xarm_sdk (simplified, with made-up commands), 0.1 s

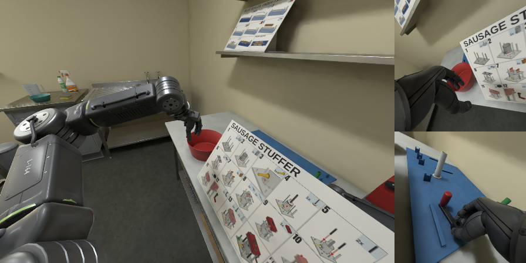R 700 -147 24, 11 23 -97, 99 6 13, 14, tips 13 25 104, 20 52 105, 4 52 105, -8 34 53, -17 33 48. L 492 269 323, -1 0 -100, -100 0 1, 36, tips 13 -15 104, 20 -64 106, 5 -64 105, -8 -34 55, -18 -33 50. Base. Head 30 31. Camera 132 46 601, 74 43 -52, 50 -87 0
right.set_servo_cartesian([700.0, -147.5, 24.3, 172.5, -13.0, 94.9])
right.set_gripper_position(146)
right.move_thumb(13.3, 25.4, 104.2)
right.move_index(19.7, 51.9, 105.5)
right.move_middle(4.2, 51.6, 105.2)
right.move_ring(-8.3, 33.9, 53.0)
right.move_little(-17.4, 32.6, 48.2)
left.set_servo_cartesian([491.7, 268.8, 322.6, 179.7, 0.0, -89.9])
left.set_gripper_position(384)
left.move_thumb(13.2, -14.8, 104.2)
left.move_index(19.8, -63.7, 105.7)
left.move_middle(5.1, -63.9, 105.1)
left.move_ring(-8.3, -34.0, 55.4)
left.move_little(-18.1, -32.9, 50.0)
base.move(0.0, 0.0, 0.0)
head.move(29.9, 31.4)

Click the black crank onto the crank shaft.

right.set_servo_cartesian([700.1, -147.4, 24.3, 172.5, -13.0, 94.9])
right.set_gripper_position(0)
right.move_thumb(14.9, 43.5, 98.0)
right.move_index(18.0, 42.5, 102.3)
right.move_middle(4.2, 41.6, 101.2)
right.move_ring(-8.3, 34.0, 51.3)
right.move_little(-16.6, 32.6, 47.4)
left.set_gripper_position(385)
left.move_thumb(12.9, -14.5, 104.2)
left.move_index(19.7, -63.8, 105.2)
left.move_middle(5.3, -64.1, 105.0)
left.move_ring(-8.4, -33.7, 54.8)
left.move_little(-17.9, -32.9, 50.1)
head.move(29.8, 31.4)
